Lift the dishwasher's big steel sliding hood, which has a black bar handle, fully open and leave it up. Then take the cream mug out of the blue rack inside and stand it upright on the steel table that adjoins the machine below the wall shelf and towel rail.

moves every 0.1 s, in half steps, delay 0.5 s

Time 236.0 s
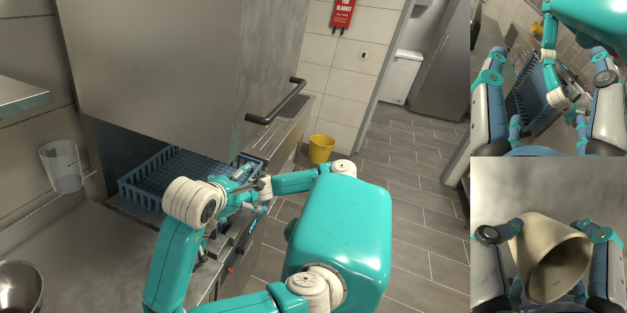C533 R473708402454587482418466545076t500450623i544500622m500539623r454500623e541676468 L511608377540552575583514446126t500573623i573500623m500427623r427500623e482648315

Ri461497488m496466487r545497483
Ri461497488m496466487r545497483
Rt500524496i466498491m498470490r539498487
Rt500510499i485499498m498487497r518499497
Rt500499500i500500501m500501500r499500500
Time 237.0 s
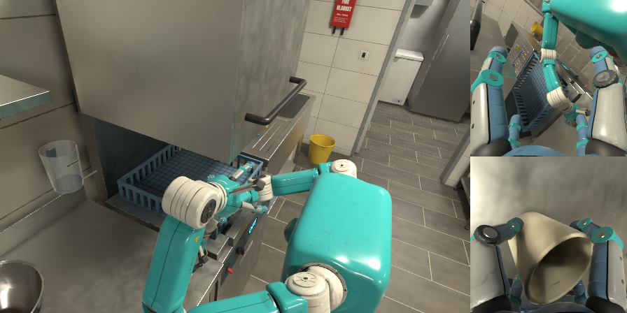C533 R473708402454587482418466545077t500450623i544500623m500540623r453500623e541676468 L511608377540552575583514446126t500573623i573500623m500427623r427500623e482648315

R508438502t500484501i521500500m500524500r481500500
R525424495t500491501
R544418490t500497500e494472503
R564428482e496482500
R574442476t500500499e498490499
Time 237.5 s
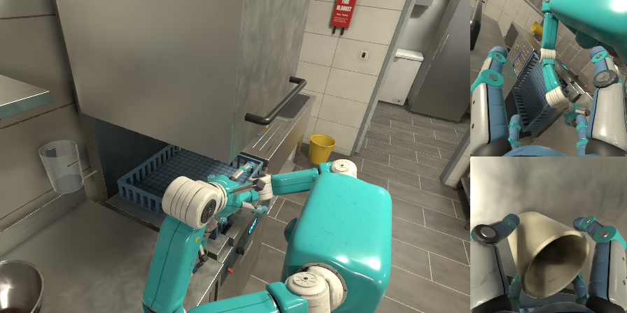C533 R474705402454587482418466545096t500441623i553500623m500551624r445500623e541675468 L511608377540552575583514446126t500573623i573500623m500427623r427500623e482648315

R565458481
R547472484
R525484491
R509494496
hold
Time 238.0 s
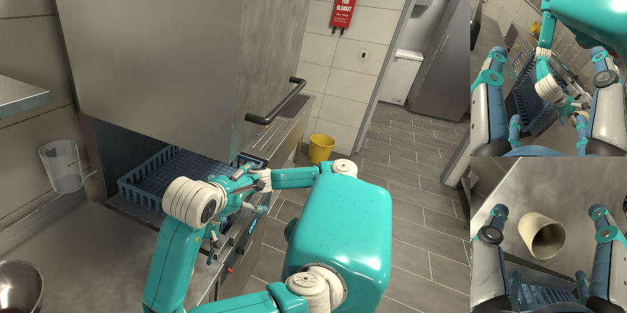C533 R485686400454587482418466546126t500429623i571500623m500571623r429500623e539667469 L512608377540552575583514446126t500573623i573500623m500427623r427500623e482648315

hold
hold
hold
hold
R501498498
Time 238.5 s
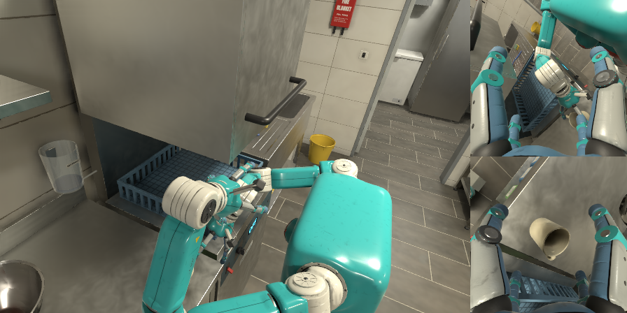C533 R493681397454587482418466546126t500429623i571500623m500571623r429500623e539666469 L512608377540552575583514446126t500573623i573500623m500427623r427500623e482648315

hold
hold
hold
hold
hold
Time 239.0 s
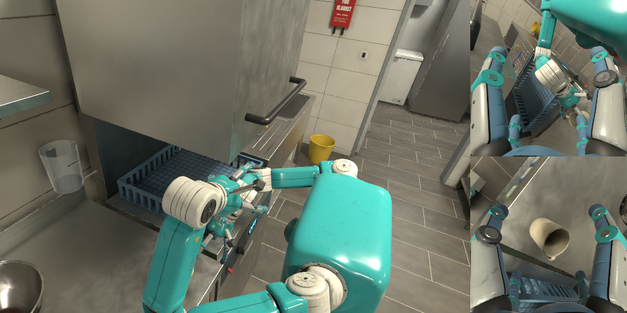C533 R493681397454587482418466546126t500429623i571500623m500571623r429500623e539666469 L512608377540552575583514446126t500573623i573500623m500427623r427500623e482648315

hold
hold
hold
hold
hold
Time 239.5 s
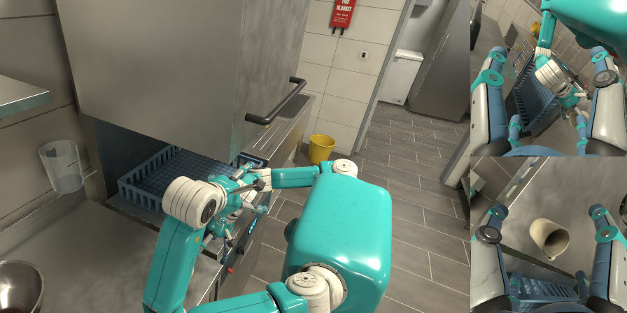C533 R493682397454587482418466546126t500429623i571500623m500571623r429500623e539666468 L512608377540552575583514446126t500573623i573500623m500427623r427500623e482648315

done
